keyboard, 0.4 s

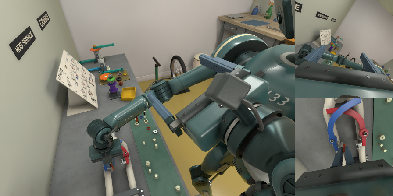R -180 606 327, -1 100 0, 96 1 29, 10. L 51 160 243, -43 7 90, 82 -38 42, 110. Base. Camera 1518, -3 63 77, 100 5 0

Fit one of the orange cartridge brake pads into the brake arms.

R> d1 r4 z15
